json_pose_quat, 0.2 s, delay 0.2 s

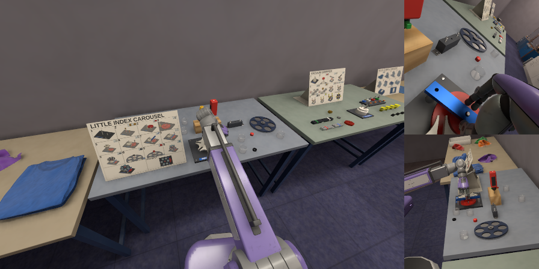R 637 12 64, -1 4 -100, 21 -98 -4, 26, tips 15 26 122, 24 67 123, 6 67 123, -8 28 66, -17 31 57. Base. Camera 40 165 644, 74 -6 -67, -8 -100 0
{"arm": {"position": [0.637, 0.012, 0.064], "rotation": [0.019, -0.994, -0.104, 0.002], "gripper": 0.026, "thumb": [0.015, 0.026, 0.122], "index": [0.024, 0.067, 0.123], "middle": [0.006, 0.067, 0.123], "ring": [-0.008, 0.028, 0.066], "little": [-0.017, 0.031, 0.057]}, "base": [0.000, 0.000, 0.000]}

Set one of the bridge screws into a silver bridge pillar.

{"arm": {"position": [0.636, 0.012, 0.078], "gripper": 0.035, "thumb": [0.015, 0.022, 0.122], "index": [0.024, 0.073, 0.123], "middle": [0.006, 0.072, 0.123], "ring": [-0.009, 0.031, 0.076], "little": [-0.018, 0.033, 0.067]}}
